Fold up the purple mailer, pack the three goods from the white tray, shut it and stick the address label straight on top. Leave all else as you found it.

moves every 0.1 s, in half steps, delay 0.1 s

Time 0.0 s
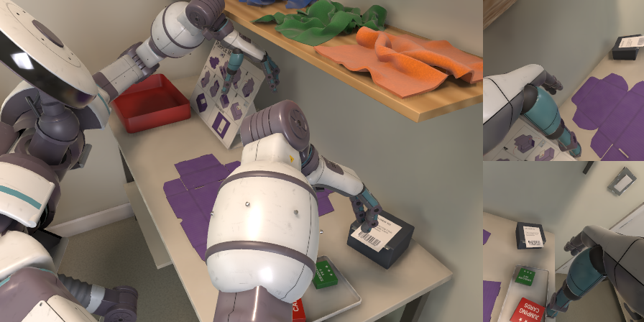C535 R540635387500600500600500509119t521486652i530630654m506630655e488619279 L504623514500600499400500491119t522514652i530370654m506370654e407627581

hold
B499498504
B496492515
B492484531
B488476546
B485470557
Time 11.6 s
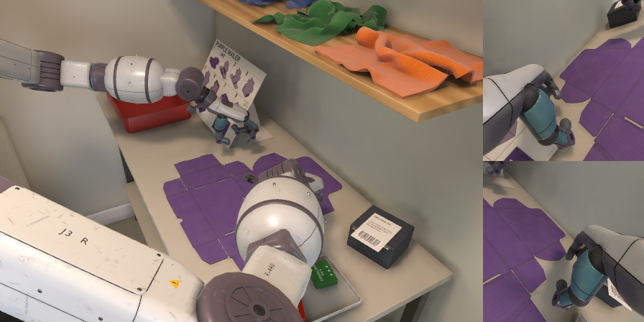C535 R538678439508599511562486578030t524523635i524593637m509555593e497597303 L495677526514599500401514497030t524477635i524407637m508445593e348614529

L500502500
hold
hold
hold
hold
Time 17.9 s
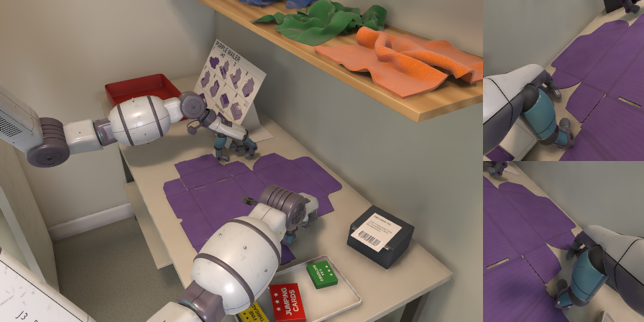C535 R537695442508599511560487579030t523523634i524593637m509555593e453652322 L494696526514599501401514497030t523476634i524407637m508445593e356652489

R491500520 L513500480
R487500525 L506500491
R484502531t502499501 L495502510t502501501
R478502540t504500501 L487502527
R476502544t506500501 L484502534t505500500
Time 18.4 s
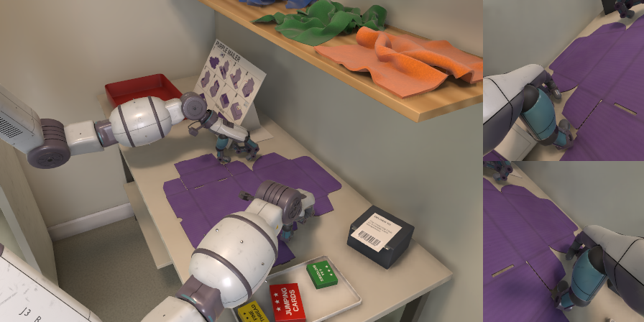C535 R535695446508599511560487579031t520522635i524593637m509555593e452653325 L495695525514599501401514497031t521477635i524407637m508445593e356652489

R480504536 L487502527
Rt507500500 Lt505500500
R495502510t508501500 Lt506500500
R497500507 L504500495
R497498507t509501500 L504498495t506499500
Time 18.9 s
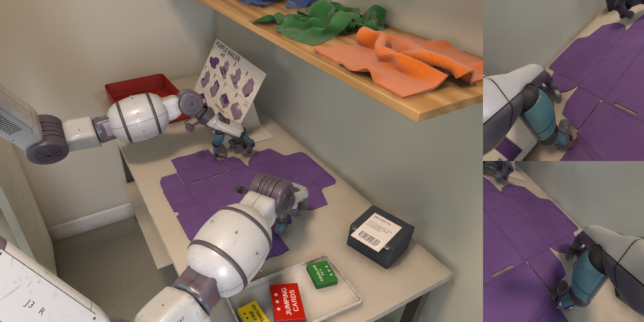C535 R532695452508599510560487579031t521522635i524593637m509555593e451653329 L492695531514599501401514497031t522478635i524407637m508445593e354651491

R495496508t509501499 L504496495t507499499
R495492508t509501499 L504492495
R495484508t509502498 L503484493t508498499
R493466514 L507468486t508498499e505504492
R486448523 L511450476
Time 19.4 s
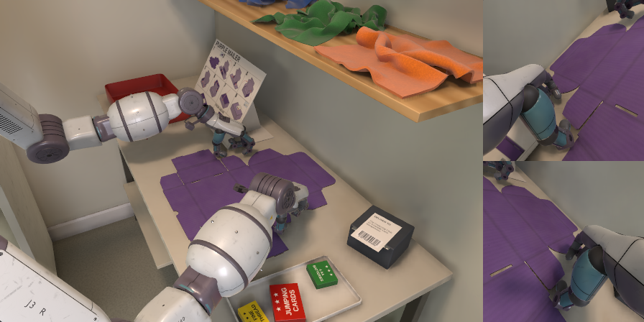C535 R532694452508599511560486579031t523522636i524593637m509555593e452653329 L492694531514599501401514497031t522478635i524407637m508445593e354651492

R479436537 L519440462497496499500t509498498
R473442551503504501500 L525444451
R468460558505510504500t508501499 L530462443493492497500t509499499
R469478563512516507500 L533480441487486494500
R469494563516520511500t503498502e482510535 L534498438481480493500t503502502
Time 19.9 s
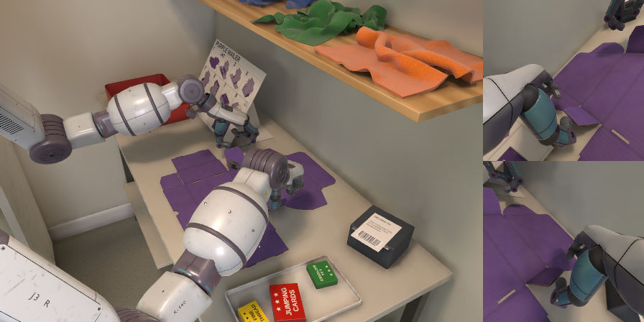C535 R528680460508599513561485578028t528526632i524593637m509555593e453653335 L496680523515599500401515495028t527475632i524407637m508445593e357651491

R468512561518520510500t501497503e498500515 L532514439480478491500
R473528555518520510500t500496503e496500509 L530530443480478491500t500504503
R476540548519520511500t499497502e490504511 L525542451480480491500t499503502
R479554537515516509500e490504506 L520554464484484494500t498502502
R485568524509510506500t498499501e496502498 L511568476491490496500t497501501
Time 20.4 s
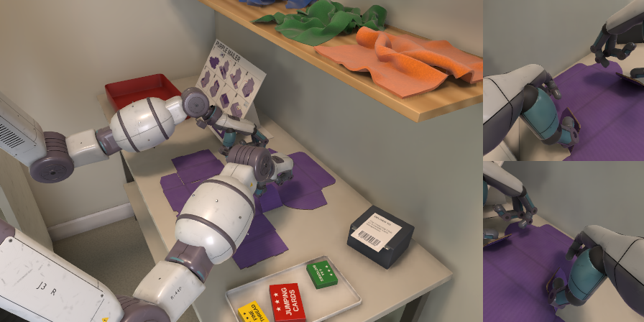C535 R520683474501597526575482564031t530523635i524593637m509555593e450654341 L504683508522597486405518476031t530477635i524407637m508445593e361658476

R493560512t497499500e496502498 L506558487t496501501
R498536504t495500500e496502498 L503536493t496500500
R500502500t495500500 L502504499t496500500
R502486499t494500500 L499488503t496500500
R507468493499498498500 L498468508502502499500
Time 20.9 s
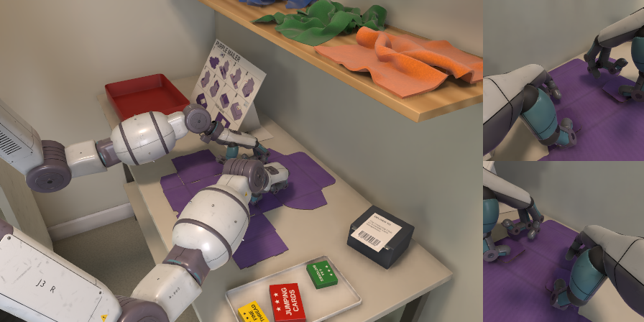C535 R518692478499596530578482560031t526523635i524593637m509555593e450654342 L505693504524596482406518471030t526477635i524407637m508445593e362660471

R510448489497496495500t497500500 L497450514506504498500t498500500
R507436477494494494500 L483436518508506502500
R500424462494492494500t501501500 L469424522508508502500t501500500
R489422445493492497500t502501500 L446420520507508503500t501500500e468488535
R464434433493492497500 L423434509507508503500
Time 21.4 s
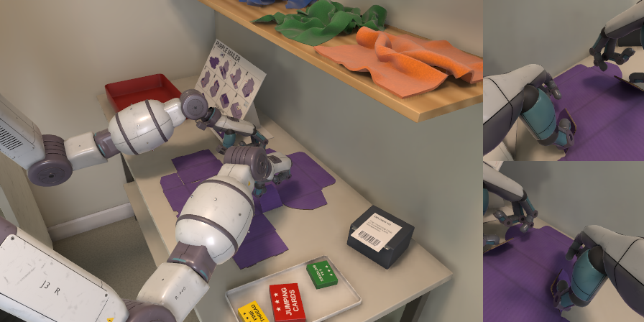C535 R519680473502596527575481563031t522523635i524593637m509555593e454652337 L502680508523596486405519475030t523477635i524407637m508445593e360658477

R443456425493492497500e501498423 L404456495505508504500
R429476419493492497500e491502415 L394474487505508504500
R444488434493494497500 L413488489505506504500
R470498464 L454498494
hold
